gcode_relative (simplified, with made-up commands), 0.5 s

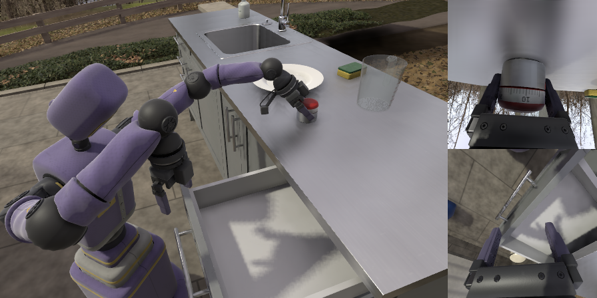R 370 -18 985, 0 0 -100, 0 100 0, 68. L 514 475 939, 60 23 -76, -36 93 0, 61. Camera 666 -323 1398, -40 69 -60, 89 45 -7

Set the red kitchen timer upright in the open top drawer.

T1 G91 G1 X0.2 Y0.2 Z-0.1
T2 G91 G1 X-0.2 Y-7.9 Z25.2 A0.0 B0.0 C0.0 S50.9
